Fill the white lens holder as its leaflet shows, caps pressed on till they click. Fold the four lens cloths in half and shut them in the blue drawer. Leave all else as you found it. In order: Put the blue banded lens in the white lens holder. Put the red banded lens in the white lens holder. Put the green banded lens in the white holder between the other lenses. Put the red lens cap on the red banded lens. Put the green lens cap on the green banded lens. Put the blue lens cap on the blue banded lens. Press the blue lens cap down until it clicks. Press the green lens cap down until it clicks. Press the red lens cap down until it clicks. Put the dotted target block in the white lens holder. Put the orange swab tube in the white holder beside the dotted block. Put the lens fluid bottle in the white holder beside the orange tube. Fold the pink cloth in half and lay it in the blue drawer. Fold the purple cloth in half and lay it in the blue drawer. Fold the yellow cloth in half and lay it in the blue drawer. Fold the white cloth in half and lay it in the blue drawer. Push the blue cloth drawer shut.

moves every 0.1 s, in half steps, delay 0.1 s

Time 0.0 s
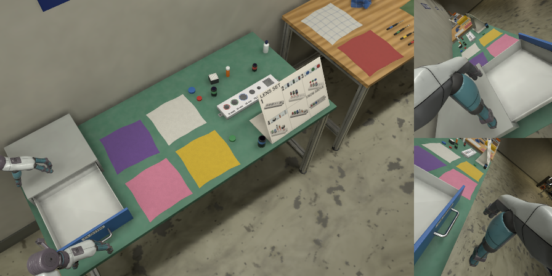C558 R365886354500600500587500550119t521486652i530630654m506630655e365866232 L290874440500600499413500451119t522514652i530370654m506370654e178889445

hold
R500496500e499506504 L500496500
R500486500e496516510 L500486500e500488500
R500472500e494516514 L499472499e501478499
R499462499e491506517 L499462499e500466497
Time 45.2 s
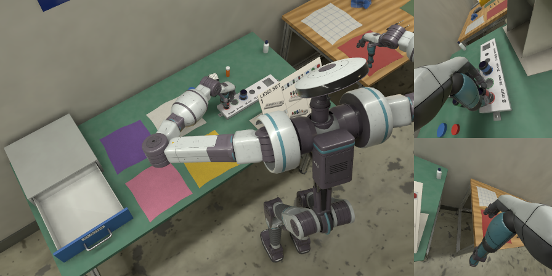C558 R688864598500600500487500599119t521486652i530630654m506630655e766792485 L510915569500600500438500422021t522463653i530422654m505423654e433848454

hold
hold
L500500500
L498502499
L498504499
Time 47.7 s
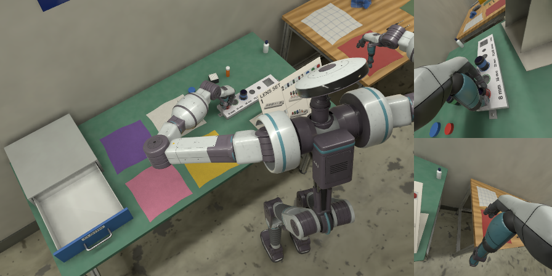C558 R688864598500600500487500599119t521486652i530630654m506630655e766792485 L510922568500600500438500422021t522463653i530422654m505423654e434850454

L500508500
L500500500
hold
hold
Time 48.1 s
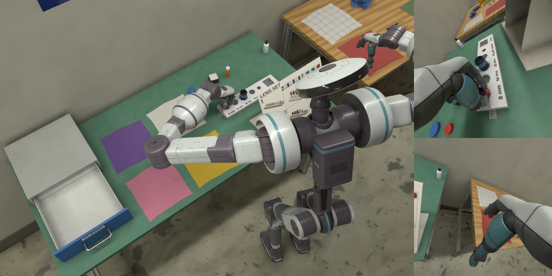C558 R688864598500600500487500599119t521486652i530630654m506630655e766792485 L510922568500600500438500422020t522463653i530422654m505423654e434850454

hold
hold
hold
Lt500488497i499508498m501505498
Lt500496499i500503499m500502499
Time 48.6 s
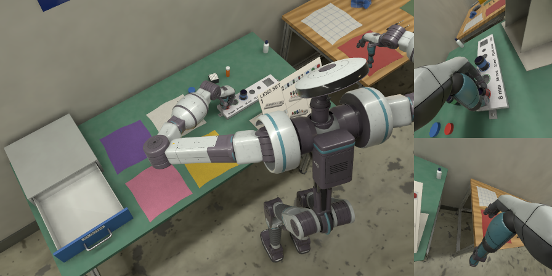C558 R688864598500600500487500599119t521486652i530630654m506630655e766792485 L510922568500600500438500422020t522463653i530422654m505423654e434850454

Lt500501500i500499500m500499500
hold
Lt500501500i500499500m500499500
Li500499500m500499500
Lt500503500i500497500m500497500
Lt500507500i500492500m500492500
Lt500510500i499490500m501489500
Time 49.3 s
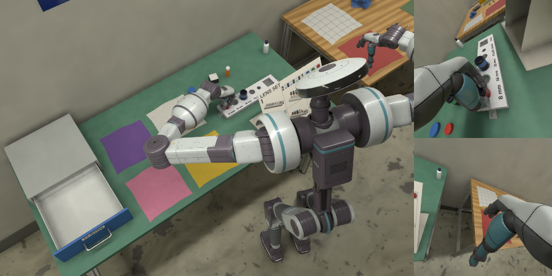C558 R688864598500600500487500599119t521486652i530630654m506630655e766792485 L510922568500600500438500422028t521466653i531418654m505419654e434850454

Lt500511500i499489500m501488500
Lt500510500i499490500m501489500
Lm500493500
hold
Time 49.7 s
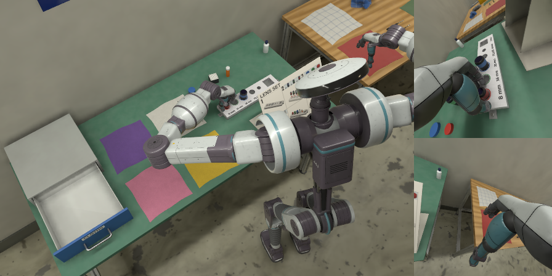C558 R688864598500600500487500599119t521486652i530630654m506630655e766792485 L510922568500600500438500422054t521479653i530405654m506405654e434850454

hold
L500498500
L500486500500502500500
L500472500501504498500
L500454500501508498500
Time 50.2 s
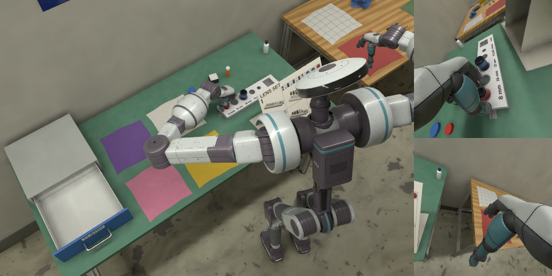C558 R688864598500600500487500599119t521486652i530630654m506630655e766792485 L510921568500600500438500422058t521481653i530403654m506403654e434850454

L500444500500512500500
L497446505500522500500
L494458510498532499500
L491470518498538499500
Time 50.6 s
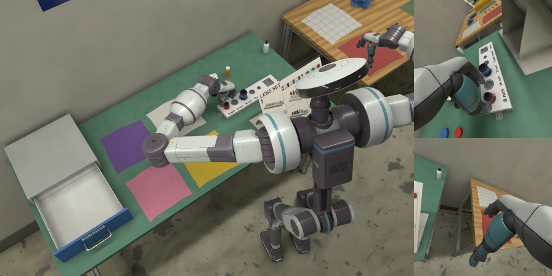C558 R688863598500600500487500599119t521486652i530630654m506630655e766792485 L510911569500600501430501428058t521481653i529403654m506403654e433847454

L489478521500540500500
L489490521497540501500
L488496523497540501500
L487498525500538500500
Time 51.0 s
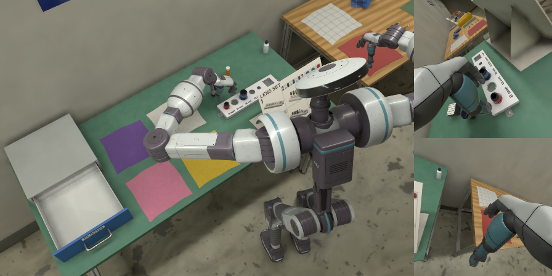C558 R688864598500600500487500599119t521486652i530630654m506630655e766792485 L507906572500600501413501450058t521481653i529403654m506403654e434848461

L485500524500538500500e514506549
L485500524499538502500
L484500525499538502500
L483502527497538501500
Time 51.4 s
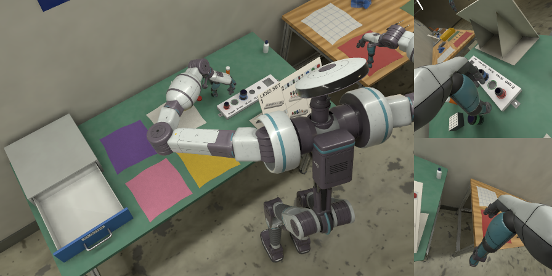C558 R688863598500600500487500599119t521486652i530630654m506630655e766792485 L504906577501600501403501476058t521481653i529403654m506403654e437850471

L482500529497540501500
L481498530499540502500
L479500529499538502500
L478500531499538502500
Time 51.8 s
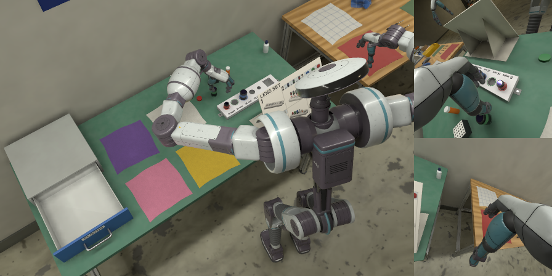C558 R688864598500600500487500599119t521486652i530630654m506630655e766792485 L501906583501600500400501505058t521481653i529403654m506403654e442852483

L477502533499538502500e529492563
L476500534501538503500
L476500534500538504500
L477500533498534503500
